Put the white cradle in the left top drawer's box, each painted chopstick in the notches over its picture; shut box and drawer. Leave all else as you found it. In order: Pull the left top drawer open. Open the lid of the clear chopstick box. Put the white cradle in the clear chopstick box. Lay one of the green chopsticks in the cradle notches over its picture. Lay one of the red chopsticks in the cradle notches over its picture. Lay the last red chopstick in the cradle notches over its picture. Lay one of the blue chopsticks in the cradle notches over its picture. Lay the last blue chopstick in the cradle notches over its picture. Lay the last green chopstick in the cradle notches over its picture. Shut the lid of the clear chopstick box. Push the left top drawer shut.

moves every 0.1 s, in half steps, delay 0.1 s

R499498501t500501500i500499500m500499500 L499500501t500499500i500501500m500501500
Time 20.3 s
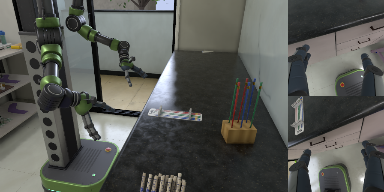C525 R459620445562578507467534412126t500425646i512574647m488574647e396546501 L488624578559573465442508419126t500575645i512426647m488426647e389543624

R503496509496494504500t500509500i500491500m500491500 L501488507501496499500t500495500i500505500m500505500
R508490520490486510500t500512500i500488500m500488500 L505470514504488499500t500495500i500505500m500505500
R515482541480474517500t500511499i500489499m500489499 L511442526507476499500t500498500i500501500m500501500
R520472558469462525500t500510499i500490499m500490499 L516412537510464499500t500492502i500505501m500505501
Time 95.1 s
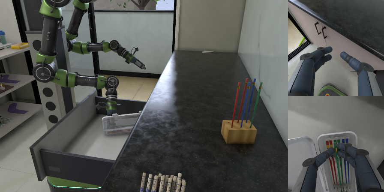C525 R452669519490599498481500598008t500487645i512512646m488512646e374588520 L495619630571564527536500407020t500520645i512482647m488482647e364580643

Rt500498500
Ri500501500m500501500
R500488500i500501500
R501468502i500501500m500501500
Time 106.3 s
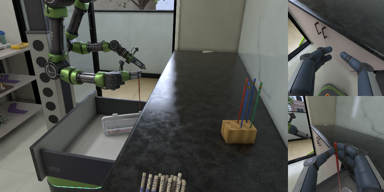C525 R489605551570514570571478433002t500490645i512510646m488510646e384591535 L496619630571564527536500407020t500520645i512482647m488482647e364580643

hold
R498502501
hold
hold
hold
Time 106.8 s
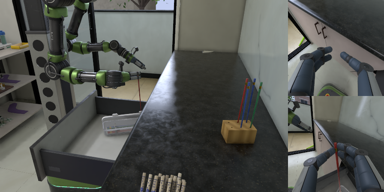C525 R489607552568516571572473436002t500490645i512510646m488510646e384591534 L495619630571564527536500407020t500520645i512482647m488482647e364580643

hold
R499500498
R500502497
hold
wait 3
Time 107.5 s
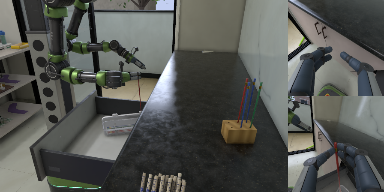C525 R489607552568516571572473436002t500490645i512510646m488510646e384591534 L496619630571564527536500407020t500520645i512482647m488482647e364580643

R492518513478488491500
R487538522459476481500
R480554527443464473500
R478560524439458471500
R477560519437456472500
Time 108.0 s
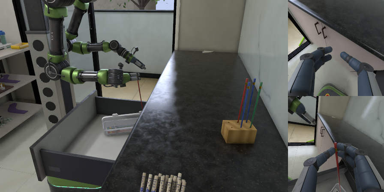C525 R487613555561525575576454454002t500490645i512510646m488510646e385591532 L495619630571564527536500407020t500520645i512482647m488482647e364580643

R475560513438454473500
R475558506439452475500
R473558500441448477500
R472556493440446479500
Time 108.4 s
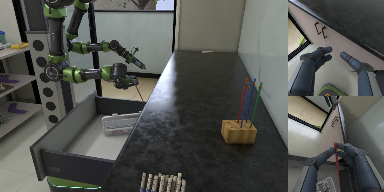C525 R482624557546543577574433494002t500490645i512510646m488510646e385591530 L496619630571564527536500407020t500520645i512482647m488482647e364580643

R472558488440446482500
R471556481439446485500
R469556475441446487500
R468552466440446492500
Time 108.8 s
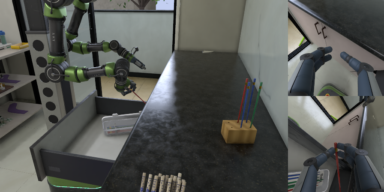C525 R477634555529565571561431538002t500490645i512510646m488510646e387592527 L496619630571564527536500407020t500520645i512482647m488482647e364580643

R467552462439446495500
R467548455437446499500
R466546450437446502500
R464544444436450505500
